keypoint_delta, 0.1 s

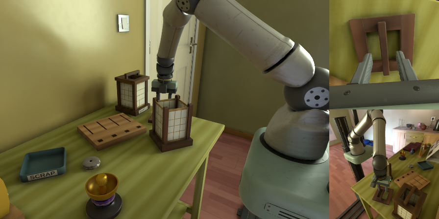R 12 374 899, 1 100 0, 98 -1 -19, 40. Base. Camera 442, 2 40 92, 100 -4 0

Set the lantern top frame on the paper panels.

R500502500500501500500501500 B500500500
